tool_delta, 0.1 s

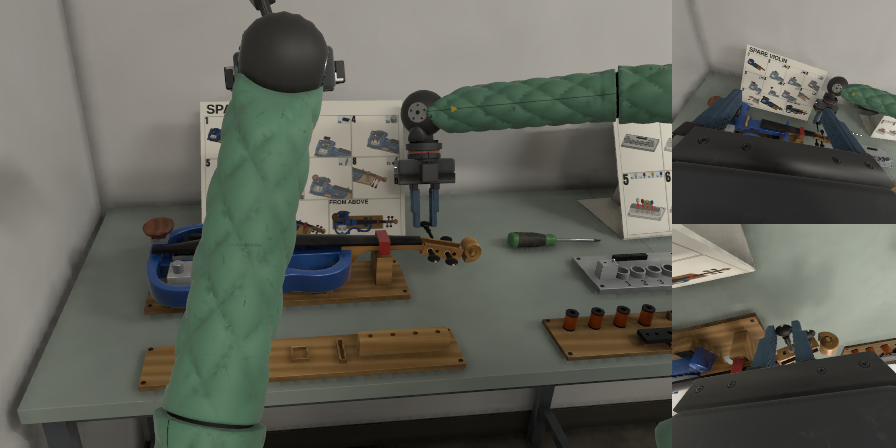R 181 569 1072, 4 93 -37, 99 0 12, 22. L -63 220 798, -7 36 93, 99 -6 9, 110. Base. Camera 1503, 1 47 88, 100 -1 0

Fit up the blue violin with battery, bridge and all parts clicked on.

R502500503500500500478 L500500500 B500500500
